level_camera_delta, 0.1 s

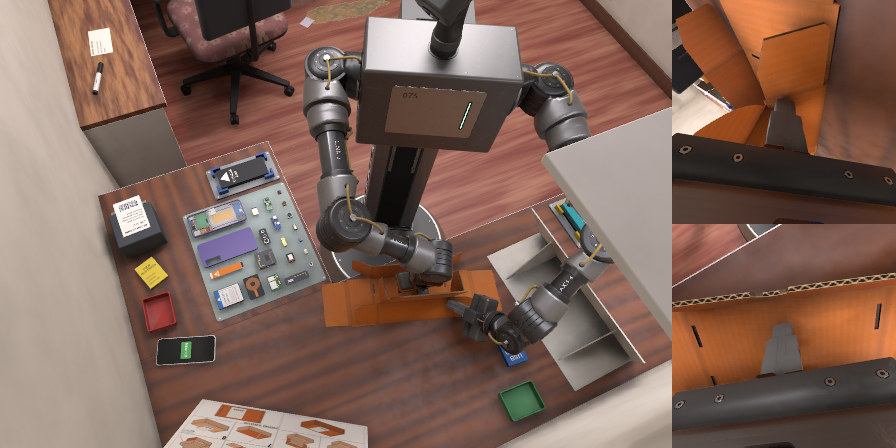R 252 1339 496, -3 98 17, 98 -1 20, 0. L 355 1305 431, -53 64 56, -27 50 -83, 0. Base. Camera 1352, 3 89 46, 100 -3 0

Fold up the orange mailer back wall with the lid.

R508508502505499499500 L498521513505503499501 B500500500
